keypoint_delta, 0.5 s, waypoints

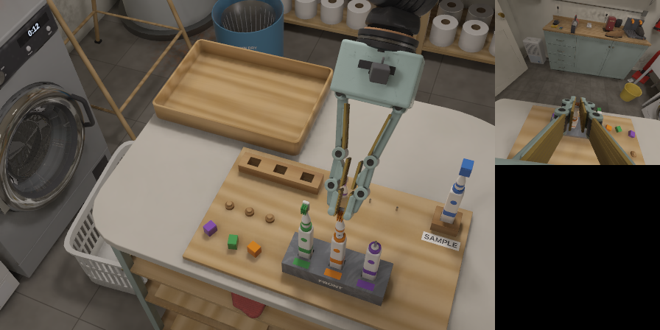R 95 722 494, -28 71 -64, -92 0 40, 11. Camera 1839, -6 78 62, 100 8 0

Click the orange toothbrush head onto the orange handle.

R500516500491500504511500496
